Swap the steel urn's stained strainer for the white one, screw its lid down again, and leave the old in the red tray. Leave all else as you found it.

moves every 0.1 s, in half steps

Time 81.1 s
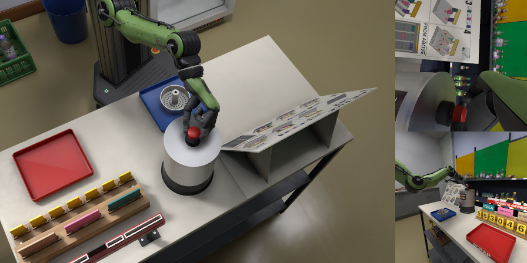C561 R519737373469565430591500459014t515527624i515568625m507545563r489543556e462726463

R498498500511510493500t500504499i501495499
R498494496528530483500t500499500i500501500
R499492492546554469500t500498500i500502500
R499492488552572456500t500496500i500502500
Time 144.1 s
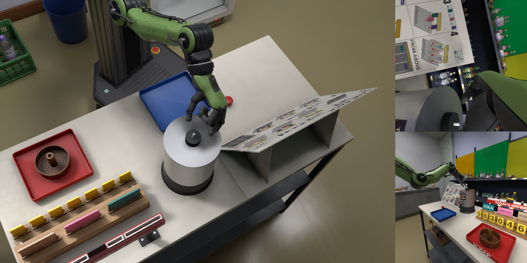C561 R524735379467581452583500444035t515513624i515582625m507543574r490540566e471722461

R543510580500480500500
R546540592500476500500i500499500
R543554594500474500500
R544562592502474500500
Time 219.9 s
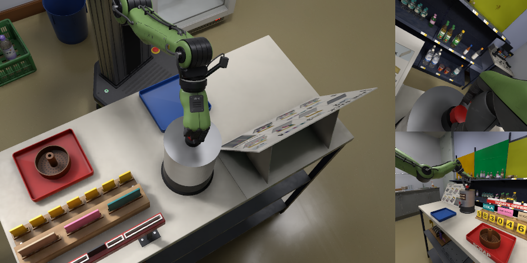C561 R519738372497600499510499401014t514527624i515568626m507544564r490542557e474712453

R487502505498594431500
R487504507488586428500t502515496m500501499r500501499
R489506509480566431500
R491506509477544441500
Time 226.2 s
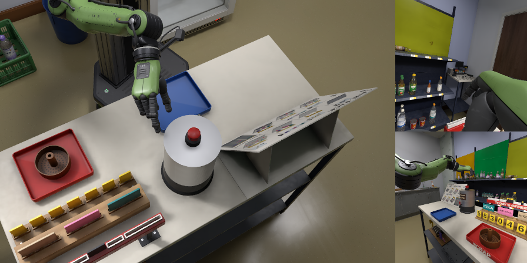C561 R497718372534580450473457414051t514502625i515592625m506544573r490540565e430716458

R477484493m500500501r500500501
hold
R500500500
R500500500500500502500
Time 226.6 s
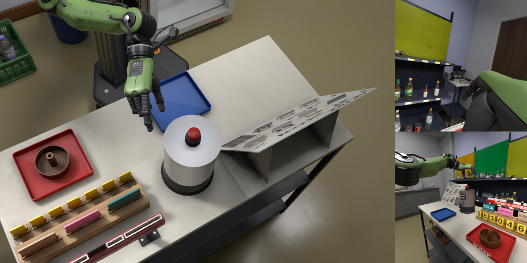C561 R494716371533578448472455415052t515501625i515593625m506544574r490540566e426713457

R498498502
R500498500500500500500
R500500500
hold
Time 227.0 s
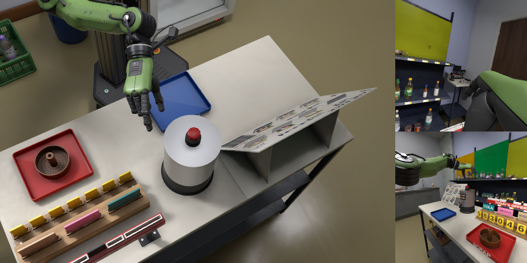C561 R494716371533579447472455415052t515501625i515593625m506544574r490540566e426713457

hold
hold
hold
hold
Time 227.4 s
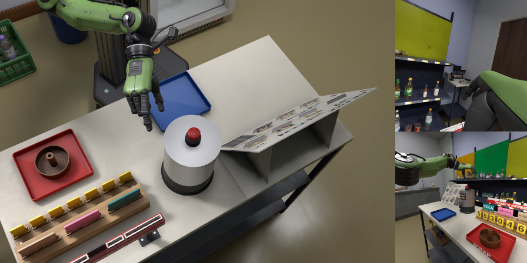C561 R494716371533579447472455415052t515501625i515593625m506544574r490540566e426713457

hold
hold
hold
hold
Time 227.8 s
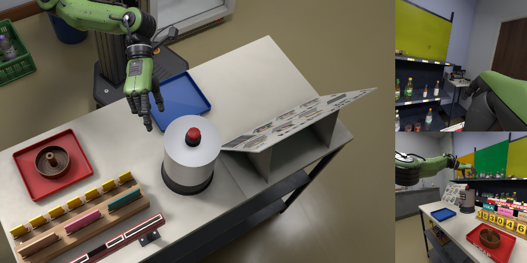C561 R494716371533579447472455415052t515501625i515593625m506544574r490540566e426713457

done
